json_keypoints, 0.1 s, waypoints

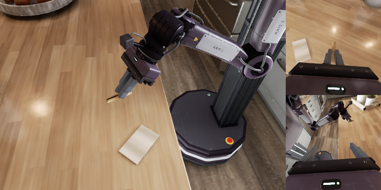R 392 -121 272, -13 82 -56, 99 12 -5, 110. L 529 334 63, 60 21 -78, 34 -94 1, 12. Camera 519 729 507, -8 -64 -76, -99 14 -1
{"right": {"points": [407.2, -219.1, 338.8, 327.6, -128.5, 275.0, 456.5, -113.1, 268.4]}, "left": {"points": [458.0, 308.6, 155.8, 534.8, 318.5, 62.8, 524.0, 348.9, 62.6]}}

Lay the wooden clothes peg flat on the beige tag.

{"right": {"points": [406.8, -219.3, 339.0, 327.2, -128.8, 275.0, 456.2, -113.4, 268.5]}, "left": {"points": [436.2, 379.6, 146.1, 505.8, 409.8, 52.6, 495.5, 427.0, 52.7]}}
